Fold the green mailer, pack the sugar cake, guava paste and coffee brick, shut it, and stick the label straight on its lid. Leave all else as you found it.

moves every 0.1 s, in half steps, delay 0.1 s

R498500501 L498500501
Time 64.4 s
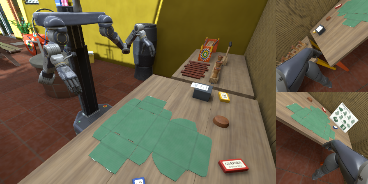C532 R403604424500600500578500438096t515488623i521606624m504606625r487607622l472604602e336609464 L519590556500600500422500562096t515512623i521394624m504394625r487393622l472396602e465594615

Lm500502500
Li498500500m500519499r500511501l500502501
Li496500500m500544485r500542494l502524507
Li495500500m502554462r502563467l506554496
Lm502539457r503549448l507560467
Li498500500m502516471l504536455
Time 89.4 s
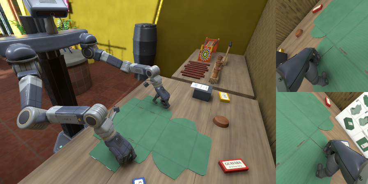C532 R481640338488599505591513460029t516516607i516578608m506543574r490540566l479539560e388603357 L536640428490599508423487563030t516484607i516421607m506457574r490460566l479461560e476602503

Ri499503501 L499506506
hold
B499500500
B492500500
B478499500
Ri500501501 B464498499
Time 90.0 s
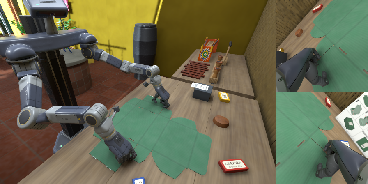C532 R480640339489599505591513460031t516516607i516581607m506543574r490540566l479539560e387603357 L535640429490599508423487563031t516484607i516420607m506457574r490460566l479461560e475602503

B452497499
Ri500499501 Li500501502 B446497499
Ri500498501 Li500502502 B445497499
B448497498
Ri500498501 B455498499
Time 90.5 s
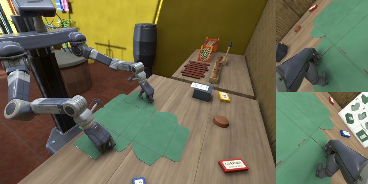C532 R454640353488599505591513460031t516516607i516580608m506543574r490540566l479539560e364603370 L509640443490599508423487563030t516484607i516421608m506457574r490460566l479461560e452602516

Ri500498501 B467498499
Li500501500 B482499500
Ri500498500
hold
hold
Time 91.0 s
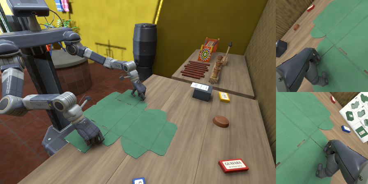C532 R443640358488599505591513460029t516516607i516577607m506543574r490540566l479539560e350603377 L499640448490599508423487563029t516484607i516424607m506457574r490460566l479461560e439602522

R497504503501498502500i500502501 Li499497501
Ri499503501 Li499496502
Ri499503501 Li499496501
R500504503i499504502 Li499496502
Li499495502
hold
Ri499505502 Li499495502
R497502503500500500500 L496502501500500500500i499495502
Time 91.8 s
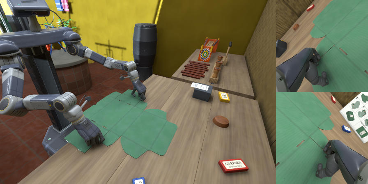C532 R444640358488599505591513461029t516516607i516577607m506543574r490540566l479539560e351603377 L498640448490599508423487563029t516484607i516423607m506457574r490460566l479461560e439602522

R491504505 L490504503i499494502
R484506508500500503500i499505501 L484506505501500502500i499495501
R480506511i500503501 L481506508503500503500
R479508509 L479508509
R480508511i500498501 L479508509i500501501
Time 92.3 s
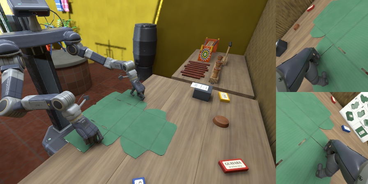C532 R441640360488599505591512460032t516516607i515583608m506543574r490540566l479539560e347605376 L496640449490599508423488563033t516484607i515417608m506457574r490460566l479461560e438604525

R485508510i500497501 L484508508i500503501
Li500504501
Ri500496501 Li500504501
Li500504501
Ri500496501
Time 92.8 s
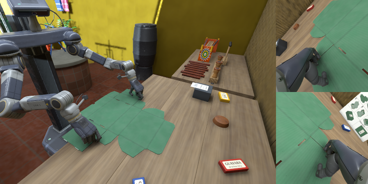C532 R439640360488599505591513460030t516516607i516580608m506543574r490540566l479539560e346606376 L494640450490599508423487563031t516484607i516420608m506457574r490460566l479461560e438605526

Li500503501
hold
Ri500498500
hold
R496492498 L500494503501502502500i500501500
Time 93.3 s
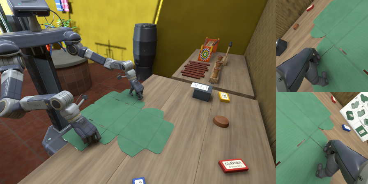C532 R439640360488599505591513460029t516516607i516577607m506543574r490540566l479539560e346606376 L494640450490599508423487563030t516484607i516422608m506457574r490460566l479461560e438605526

R497464487501498502500i500500501 L508466506
R497434484502492499500 L512434508500508500500
R491416495500482497500i500501500 L500414510499518498500i500499500
R487408503499476496500e499460480 L490408510497524497500e516460510
R486406509499474496500e499456480 L486406509497526497500e514456511
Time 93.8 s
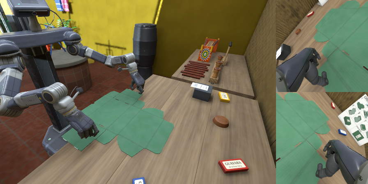C532 R438625358489599504594512469029t516516607i516577608m506543574r490540566l479539560e347601374 L495625452491599509430488570030t516484607i516422608m506457574r490460566l479461560e440599526

R486412509499474496500i500501500 L486412509496524498500e514458507
R488422507499478496500 L488422507496522498500
R489440506499484498500 L489442506499518498500
R494472505500492500500 L495470504
R498494501
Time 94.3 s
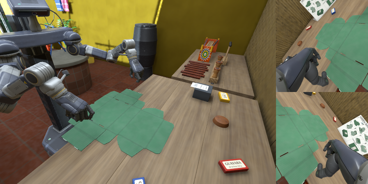C532 R435605360491600501599509488030t516516607i516578608m506543574r490540566l479539560e347590370 L492605454495600508445491583030t516484607i516422608m506457574r490460566l479461560e444589528

R500502500500500500500
R498500501
hold
Lt506505508i505507504m500503504r500503504l501501504
Lt506515508m500499508r499498510l500498508
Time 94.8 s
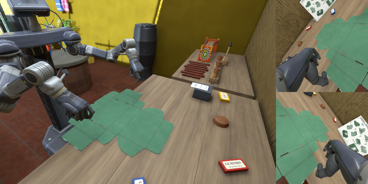C532 R435605360491600501599509489030t516516607i516578608m506543574r490540566l479539560e347590370 L493605454495600508445491583030t516485608i516422608m506457575r490460567l479461560e444588528

Lt505518506i504507503m499496510r499498510l499499508
Lt504520503i502485503m499495511r499496510l498498509
Lt505516502i502485503m499494510r499495510l498497508
Lt504512501i501484502m500493510r499494510l499496508
Lt504509501i501484500m500492510r500493510l500494508
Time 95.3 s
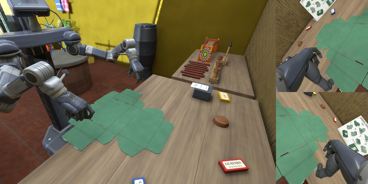C532 R435605360491600501599509489030t516516607i516578608m506543574r490540566l479539560e347590370 L493605454495600508445491583063t526512617i522415615m505452591r488456584l477458574e444588528

Lt504509500i501484499m500491509r500492509l500494508
Lt504509499i501483497m500490509r500491509l499493508
Lt505509498i502484496m500489508r499490508l499492507
Lt506509496i502484495m500488507r499489508l499491507
Lt510508494i501487495m500487507r499488507l499490506
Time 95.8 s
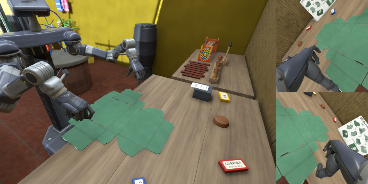C532 R435605360491600501599509489030t516516607i516578608m506543574r490540566l479539560e347590370 L493605454495600508445491583096t534526617i525385611m505434608r488440600l476446588e444588528

Lt517507492i501490496m500486506r500487506l499490505
Rt506496508i505493504m500497503r500497504l501498504 Lt519503492i500493497m500485505r500487505l499489504
Rt505486508m500501508r499502510l500502508 Lt519502492i500494499m500485503r499486504l499488503
Rt505481506i504494504m499504510r498502510l499501508 Lt516502491i500495499m500484502r499485503l498488503
Rt504479503i502515503m499505511r498503510l498502509 Lt515501491i500495498m500484501r499485502l498488502
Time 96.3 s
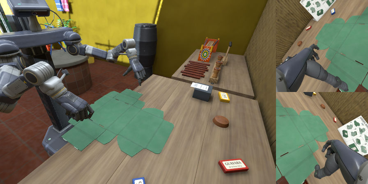C532 R435605360491600501599509489040t521503615i521572612m506544582r489541575l479540567e347590370 L493605454495600508445491583096t563527607i525372607m505409615r487417609l474427596e444588528

Rt504484502i502515503m499506510r499505510l498503508 Lt515501489i500494497m500483500r499484500l497487501
Rt504488501i501516501m500507510r500506510l499504509 Lt515498489m500483498r499484499l497487499
Rt504491501i501516500m500508510r500507510l500506508 Lt514497490i500495498m500485498r499486499l497487498
Rt504491500i501516498m500509509r500508509l500506508 Lt510498493i501495497m500489499r499490500l498489498
Rt504492499i501516497m500510509r500509509l499507508 Lt508498494i501495496m500492500r500493500l498492499
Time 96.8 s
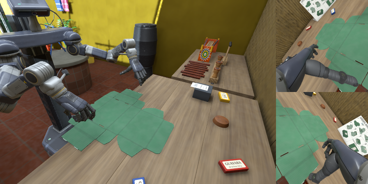C532 R435605360491600501599509489077t527483618i523597615m505554597r488548590l477545580e347590370 L493605454495600508445491583096t584527591i526364603m505385614r485395609l469408595e444588528

Rt505491498i502516496m500511508r500510508l497507507 Lt510497491i501495496m500494500r500494500l499494500
Rt505492497i501516495m500512507r500511508l499509507 Lt512496488i500496496m500494500r500494500l499495500
Rt507492495i501513495m500513507r499512507l500510506 Lt511495488i500497498m500494500r500495500l499495500
Rt511495495i500509497m500514506r499512506l500511505 Lt511495487m500494500r500495500l499495500
R489504499500498497500t512497496i501507498m500515505r499513505l499511504 L489502499500506500500t509495487m500494499r499495500l499495499
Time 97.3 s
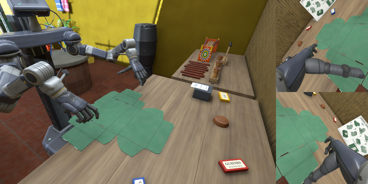C532 R435605360491600501599509489096t536469613i525621608m505573611r488566604l475559592e347590370 L493605454495600508445491583096t601520576i527356597m505374615r485385609l467398595e444588528

R469514494501492494500t513499496i501505498m500515503r499514504l498512504 L471506496500518500500t508496488m500494499r499495500l499495499
R451526491502486490500t515500494i500505498m500516502r499515503l498512503 L454510494503528500500t507495487i500499499m499494499r499495500l499495499
R439534488504482489500t517500493i500505499m500516501r499515502l498513502 L444512492506534501500t507495487m499494499r500495499l499496499
R433536488504482489500t514501494i500504499m500517500r499515501l498513500 L443514490507536502500t506495486m500494498r500495499l499496498
R433536488503480487500t512501494i500505498m500517498r499516499l497513499 L443514490505536503500t505495486m500494497r500495499l499495498
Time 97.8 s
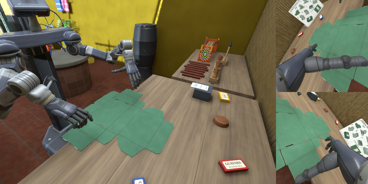C532 R424611358499600502600501500096t561469605i525631606m505599616r486590610l472579597e337599369 L482607452497599512465488593096t615510556i527356596m504364613r484376609l465390593e443591528

R432536486501480489500t515502492i501505497m500514498r499514499l497513498 L441516488504536502500t505494484m500494497r500495499
R432536486502482490500t514502493i501505497m500510499r499511499l497512498e440542515 L440516484504538502500t504493485m500495497r500495498l499496498
R433538488504480489500t514502491i501505497m500507500r500508500l498509499e443538518 L442518470506536501500t503494487m500495497r499495498l498496497
R433538488504480489500t516501485i500505497m500506501r500506500l499506499 L443522449506534501500m500495497r499495498l498496497
R432538486504482489500t516499482i500505496m500505501r500506501l499505500 L446524428506532501500m500496497r499495498l498496497e500492443
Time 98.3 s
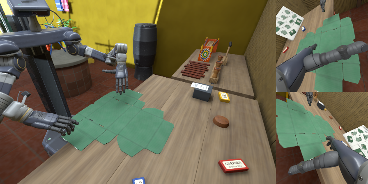C532 R406622354510599505598489519096t584480597i527639601m505619614r485609609l468598595e320613373 L467612446501599517500483599096t622499533i527355596m504354608r483367606l464382589e442595525

R432538486504480489500t514500482i500503497m500506500r500505501l499505500 L453524414506528501500t500501499m500496497r500495497l499497497e498484432
R435538486503480487500t513503483i500502498m500506500r499505500l499505500 L456522409503524500500m500496497r500495496l499497497e493484423
R433536488501482489500t511504483m500506499r499506500l499505499 L460522406503524500500m500496497r500495496e486484416
R433536488502482490500t510505484m500506499r499506499l499505499 L460524406503522497500r500496497e480480413
R433538488504480489500t508505484m500506499r500506499l499505498 L460522406503522497500m500499499r500496497
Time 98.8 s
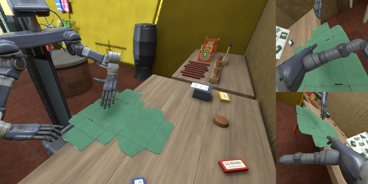C532 R387632350520597510591478536096t608484568i527644597m505629614r484619610l466607594e309622381 L454619421505598521525478594096t623497533i527355596m504347603r483359600l462377585e440591505

R437542487503482487500t507505486m500506499r500506499l499505498 L464528415502520499500r500497497
R447550492503484487500t506506486m500506498r500505499l499505498 L470542429502516499500
R466560499504488489500t505506486m500506498r500505499l499504498 L479552452502510499500
R489568506507494489500t505507484m500506498r500505498l499504498 L489558480
R506568511505498491500t504507486m500505497r499505498l498504498 L500558503497502500500
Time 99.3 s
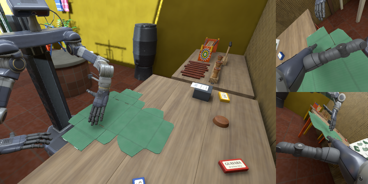C532 R375649348531593518581464547096t620496542i527644597m505641611r484629607l465615591e304627388 L446632401509597523539475589096t623497533i527355596m504347602r483355597l462377585e431589483

R510560512504500492500t502505489m500506497r499505497l498504498 L507550518
R508544509503500495500m500506497r499505498l498504497 L509534521
R504520505m500505497r500505498l498505496 L504524515m500505507
Rm500506495r500504498 Li500499498m499512514r499501502
Rm500505495r500505496 Li501496495m499514516r499502504
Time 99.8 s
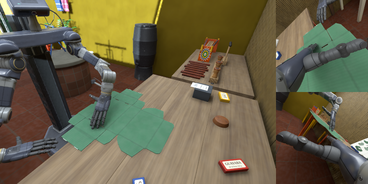C532 R376659350535591521579459546096t622501531i527644597m505650605r483638603l461623585e306630391 L448638404509598518540480590096t623497533i527355595m505341595r483354596l462377585e432594488

Rr500505495 Li501495493m499514516r499504505
Rr500505496 Li501496494m499514516r499504504
Li500501501m499514515r498497496
R502498499r500502499 Li499505506m499515515r499495493
Li499505506m500515515
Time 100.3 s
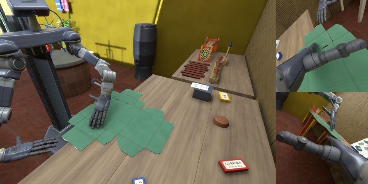C532 R376659350535591521579459546096t622501531i527644597m505653602r483644598l461623585e306630391 L447638403509598517540481590096t623497533i527353592m504343598r482356599l462377585e432595488

Lm500515515r501495493
hold
Lm501515515r500497496
R503500503 Lm501514515r500499499
R523498515500498500500 Lm501513514
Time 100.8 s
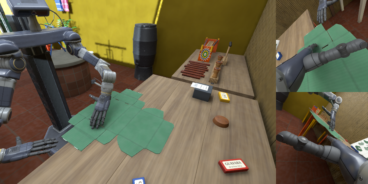C532 R377658349535591521579459546096t622501531i527644597m505653602r483645598l461623585e306630390 L447638403508598517540481590096t623497533i527357597m504343597r482352595l462377585e432595488

R545496530500496500500e511504501 Lm500513514r500501501
R551484531498494501500l500500499e512498495
R543468521497492503500 Lr500502502
R530446509495488507500l500500499 Lm499514515r500502502
R522430498493482511500m499501499
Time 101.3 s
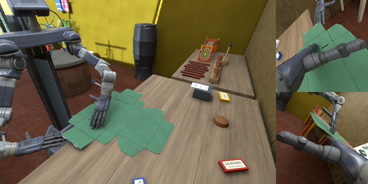C532 R387654355532592521577462551096t622501531i527644597m505653603r483645598l461623585e309629389 L447638403508598517540481590096t623497533i526357597m505343597r482354597l462377585e432595488

R529428494489476512500m498502498 Lm499514515
R542434494487472513500m498504496l500500501 Lm499514515
R556446493487470513500m498507492
R568456491487472513500i497501497m499510488 Lm500514515
R576464498485474513500i498501498m500507490 Lm502514515
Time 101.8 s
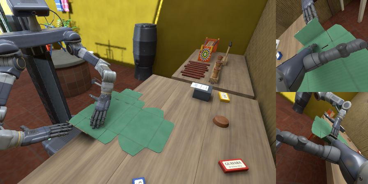C532 R400636353513598515563480575096t622501531i526644597m503655601r483645598l461623585e325609372 L447638403508598517540481590096t622497533i526357597m503343598r482355597l462377585e432595488

R578472506482478512500i500500499m501505492 Lm504514515
R573486523480484514500i501499501m502505492e572448493 Lm505514515
R562502535480488514500e554468503 Lm506515515
R537506526486494509500m499505492
R513502510494498502500m497505492 Lm505515515
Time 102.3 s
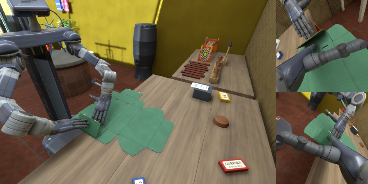C532 R416633357500600501553499585096t622501531i527643596m506658596r483645598l461623585e342597370 L448638403508598517539481590096t622497533i526357597m505344598r482355597l462377585e432595488

Rm495505492
Rm495504493 Lm504514515
Rm496501498 Lm503514514
Rm499496505 Lm502514515
Rm502493510 Lm502515515
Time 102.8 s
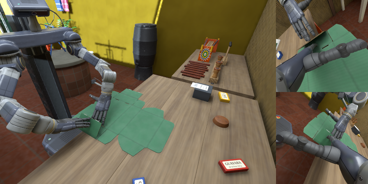C532 R417633357500600500552500585096t622501531i527643596m501662590r483645598l461623585e342597370 L448638403508598517539481590096t622497533i526357597m505344598r482355597l462377585e432595488

Rm505492512 Lm501515515
Rm507496505
Rm508501498
R499500498m506502496 L500512510
R486484480498502501500m501501497 L500488510e501474489
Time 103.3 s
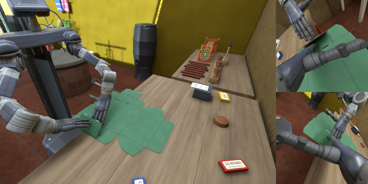C532 R416633357500600501553499585096t622501531i527643596m509656599r483645598l461623585e342597370 L448638403508598517539481590096t622497532i526357597m504344599r482355597l462377585e432595488

R471464459m496499501 L501458514m503514515
R460448448498504501500m490495505 L507438531507498499500m502512512
R457440447497508503500m490495506 L515432550500494500500m500499499
R458438455493508504500m497498503 L523438566494492502500m498491491
R461442468491508505500m503501500 L527446574493492504500m498490490
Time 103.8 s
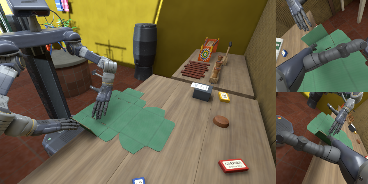C532 R408621344499600499557502582096t622501531i527643596m500651603r483645598l461623585e340590367 L450625411508598519537480591096t622497532i526357597m506356612r482355597l462377585e436591493

R475464482 L524456571493494504500m499493493
R493488498m503501499 L519464564493494504500e518502557
R516496526498502501500 L518480563495494504500
R536494556495504504500e507512505 L516498567494494502500
R546492576494504505500 L516506577494492502500
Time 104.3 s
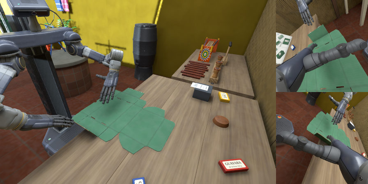C532 R406614344496600495560506580096t622501531i527643596m504653602r483645598l461623585e337587365 L456616429504599512531488594096t622497532i526357597m505347602r482355597l462377585e441593510

R553492583495504504500 L518508586493492504500
R555492587495506504500 L519508590491492502500
R554492585495506504500 L519508590491492502500
R554492585495504504500e540498517 L518508589493492504500e479530569
R556494584495504504500e542492517 L517508587493492504500e476526566
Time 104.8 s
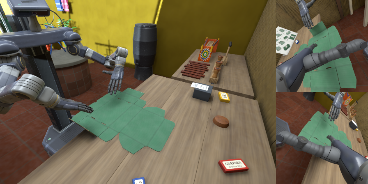C532 R421612367491599490563513577096t622501531i527643596m505653602r483645598l461623585e344590368 L462618453502600503524497597096t622497532i526357597m505347602r482355597l462377585e438604530

R556500584495504504500 L518508589494492502500e473526561
R556506584495502504500 L518508589493492501500e470524555
R554512582496500501500 L517510587491492502500
R553516581497500500500 L518512589493492504500
R555520579498498501500 L518516586491494502500
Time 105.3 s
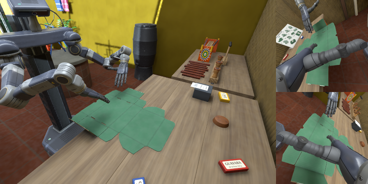C532 R437614390488598486564519574096t622501531i527643596m505653602r483645598l461623585e358588375 L467621477500600495516505599096t622497532i526357597m505347602r482355597l462377585e429612547

R556522578497498503500 L517524584488494502500
R555524579497498503500 L517532581487492503500
R555524579497498500500e551488549 L519538580486494501500
R555522579497498500500e549482553 L518546576486494501500
R552524576497498500500 L516550573484494503500
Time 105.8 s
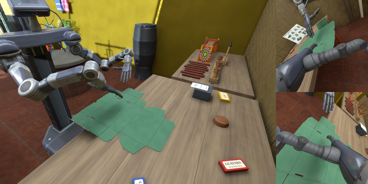C532 R454621415485597482562523575096t622501531i527643596m505653602r483645598l461623585e375586392 L473631502499598481509520598096t622497532i526357597m505347602r482355597l462377585e416621558

R542536564497498500500 L516554570483496501500
R528550544 L515560560483496501500e475512510
R513556523 L508570532484496503500e477516501
R502556506 L501580507486498501500e480522488
R491550492 L495578491487500500500e482522484
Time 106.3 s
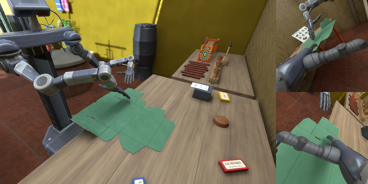C532 R461633425484597481561525575096t622501531i527643596m505653602r483645598l461623585e381587401 L476647514497594465505535594096t622498532i526357597m505347602r482355597l462377585e410625559

R486540483 L494566487490500500500
R486528486 L495538491494500499500
Rm499491511r499501498 L499512496
R493514495i500499502m498488514r498503496
Ri499496505m497487515r498503495
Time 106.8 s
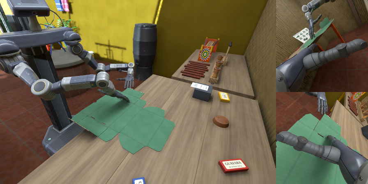C532 R460638424488598484562520576096t622501531i527644596m505659595r482647596l461623585e378593399 L475659511498591459505541591096t622498532i526357597m505347602r482355597l462377585e407629556

Ri499495506m497486516r499499500
Ri500495506m497486516r501499501
Rm498486515
Ri501498503m499485515r501503497
Ri502500500m499485515
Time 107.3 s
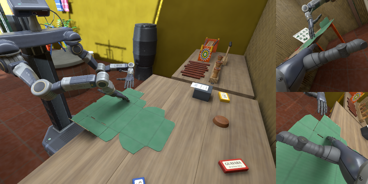C532 R460638424489598485562519576096t622501531i526641600m504657598r482645597l461623585e378593399 L475659511498591459505541591096t622498532i526357597m505347602r482355597l462377585e407629556

Ri503502497m500485515r500501499 L499498498
Ri503505493m500486515r500498502
Rr500497503
R493502495i502505493m500486515 L504500505
R497476500i500505493 L515500519500502500500
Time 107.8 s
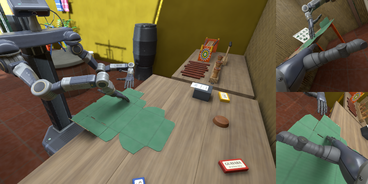C532 R460638424489598485562519576096t622501531i529643597m505657598r482645597l461623585e378593399 L476659511498591459505541591096t622498532i526357597m505347602r482355597l462377585e407629556

R505470509492502509500i499505493m499485515 L518498522500504500500
R516492523495504507500i498502497m499490509 L510496512
R513516523497504503500i499500499m499501499
R497536503497502503500m499512487
R487540490m500514485
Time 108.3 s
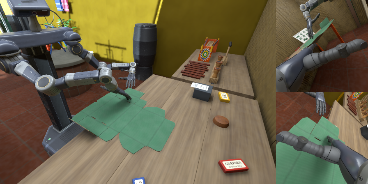C532 R463635428487598483563522574096t622501531i527644596m504647608r482645598l461623585e381589403 L478658515497591459507541591096t622498532i526357597m505347602r482355597l462377585e411625557

R490530490i500502497m501512484
Ri500503495m502504494
Ri500505493m502496506r500498503 L498500501
Ri500505493m501490513r499497505
Ri500505493m500487517r499495507
